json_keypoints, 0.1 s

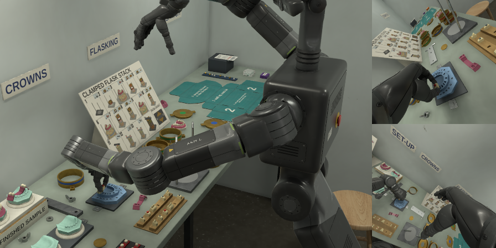R 431 73 510, 0 0 -100, 100 0 0, 96, tips 15 -12 123, 21 106 124, 4 106 125, -13 107 122, -28 104 102. L 571 197 60, 8 -4 -100, -7 100 -5, 3, tips 16 -35 124, 16 -60 125, 6 -45 63, -11 -43 56, -22 -41 51. Base. Camera -288 1313 944, 40 -81 -43, -90 -44 0
{"right": {"points": [431.5, 74.0, 630.4, 373.4, 73.5, 510.5, 489.4, 73.3, 510.4], "thumb": [14.9, -12.0, 123.1], "index": [21.1, 105.6, 124.2], "middle": [3.9, 106.3, 125.3], "ring": [-12.6, 106.7, 121.6], "little": [-28.2, 104.3, 102.2]}, "left": {"points": [561.9, 202.3, 179.8, 570.3, 208.5, 59.8, 571.8, 186.0, 60.8], "thumb": [16.0, -35.2, 124.1], "index": [15.9, -60.4, 125.2], "middle": [6.5, -45.1, 63.0], "ring": [-10.5, -42.6, 56.0], "little": [-21.9, -41.4, 51.0]}, "base": [0.0, 0.0, 0.000]}

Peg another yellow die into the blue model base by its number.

{"right": {"points": [431.5, 74.1, 630.4, 373.4, 73.5, 510.5, 489.4, 73.4, 510.4]}, "left": {"points": [562.6, 202.2, 175.4, 571.0, 206.9, 55.4, 572.4, 187.0, 56.3], "thumb": [16.8, -45.7, 120.7], "index": [17.3, -50.4, 122.1], "middle": [6.4, -45.2, 63.0], "ring": [-10.8, -42.9, 55.7], "little": [-21.4, -41.4, 51.0]}, "base": [-0.1, 0.0, 0.000]}
